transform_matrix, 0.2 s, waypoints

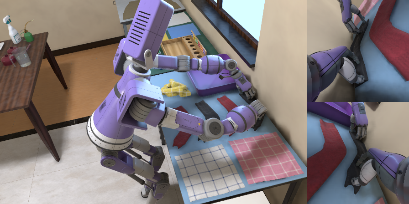R 655 -58 775, 0 0 -100, 60 80 0, 44, tips 15 17 124, 21 76 125, 4 76 125, -12 77 122. L 701 157 778, 29 10 -95, -33 94 0, 44, tips 15 -17 125, 21 -76 126, 4 -76 125, -12 -77 122. Base. Camera 80 -982 1876, 3 75 -66, 98 -16 -13
right matrix: -0.799 0.601 0.003 0.655 0.601 0.799 0.004 -0.058 0.000 0.005 -1.000 0.775; gripper: 0.044; thumb: 0.015 0.017 0.124; index: 0.021 0.076 0.125; middle: 0.004 0.076 0.125; ring: -0.012 0.077 0.122
left matrix: -0.899 -0.331 0.289 0.701 -0.315 0.944 0.100 0.157 -0.306 -0.001 -0.952 0.778; gripper: 0.044; thumb: 0.015 -0.017 0.125; index: 0.021 -0.076 0.126; middle: 0.004 -0.076 0.125; ring: -0.012 -0.077 0.122
base: 0.000 0.000 0.000

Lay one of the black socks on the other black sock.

right matrix: -0.799 0.601 0.001 0.654 0.601 0.799 0.004 -0.058 0.001 0.004 -1.000 0.772; gripper: 0.043; thumb: 0.015 0.018 0.124; index: 0.022 0.077 0.126; middle: 0.003 0.077 0.126
left matrix: -0.898 -0.331 0.289 0.702 -0.315 0.944 0.100 0.158 -0.306 -0.001 -0.952 0.777; thumb: 0.015 -0.018 0.124; index: 0.021 -0.075 0.126; middle: 0.004 -0.077 0.125
